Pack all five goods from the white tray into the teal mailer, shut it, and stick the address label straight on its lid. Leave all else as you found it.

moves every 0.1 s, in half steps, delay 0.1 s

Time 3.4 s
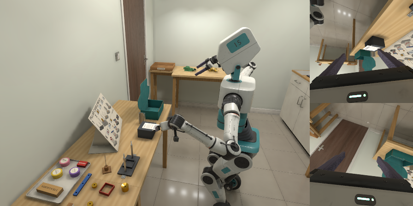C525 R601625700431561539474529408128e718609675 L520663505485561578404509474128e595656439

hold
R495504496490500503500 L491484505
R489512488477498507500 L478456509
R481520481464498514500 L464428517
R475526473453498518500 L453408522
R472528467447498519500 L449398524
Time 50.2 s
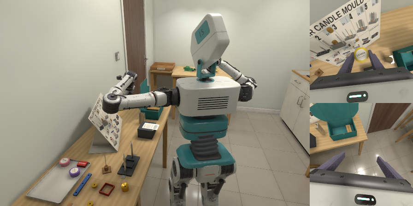C525 R586633624455582535561500579128e675619578 L444649548467592522539492592054e447599462

L583542583
L583540586498502496500
L582536588498500496500
L579534592500498496500e514546648
L571534598499496498500
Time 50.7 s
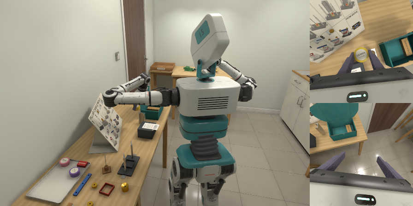C525 R586633624455582535561500579128e675619578 L467660572471594520539493592054e438610502

L562530603500494500500
L551532607499490503500
L541532609498488505500e560508611
L531530608497488508500e566496601
L521526602498486510500e570502588
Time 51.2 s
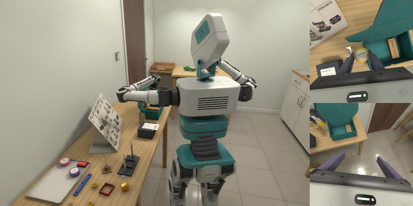C525 R586633624455582535561500579128e675619578 L483670600468594514531496595054e451619539

L514522579500488509500e561506565
L508512554500492509500e544502542
L503504528
hold
L498500501
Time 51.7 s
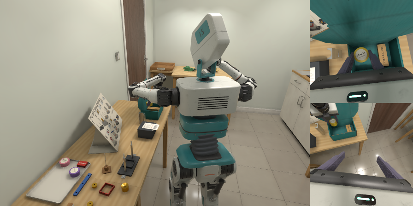C525 R586633624455582535561500579128e675619578 L487675619460591508522501598054e466619555

hold
L500504500
L494524501
L486546503
L482564505
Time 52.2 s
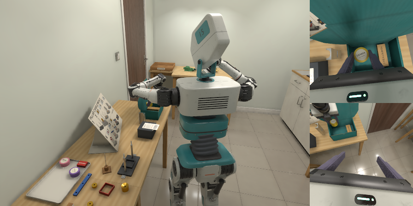C525 R586633624455582535561500579128e675619578 L486677619460591509522500597054e466620555

L480572506
L482570505
L486564503e498518492
L490552503
L494536501502500499510
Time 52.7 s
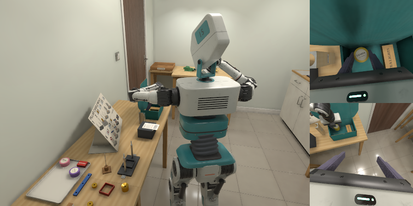C525 R586633624455582535561500579128e675619578 L481696620460591509522500597054e466627553

L497520499500500500508
L498506501500500500500
L501500502
hold
hold
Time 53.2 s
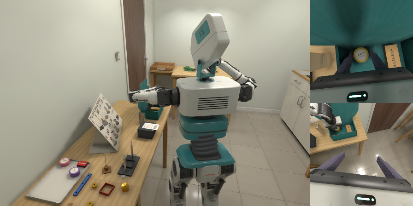C525 R586633624455582535561500579128e675619578 L480701621460591509522500597062e466629552

hold
hold
L504470498
L508436498
L521408496
L529396487501500497500
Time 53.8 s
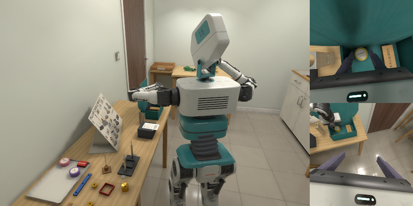C525 R586633624455582535561500579128e675619578 L482692620460591509522500597062e465627552

L516402460507502487500e457460468
L494414431514506479500
L476426411518508475500
L468434404519508472500
L461438403519508476500
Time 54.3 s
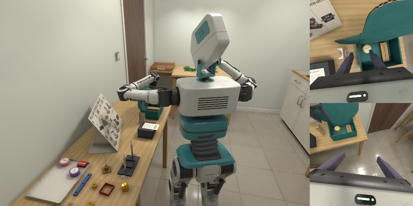C525 R586633624455582535561500579128e675619578 L482667604476594523526483595062e451618538

L457438403519506481503
L448440403517504485500
L436444407513502491500
L423448412510500497500
L414452416507498501500e532464348
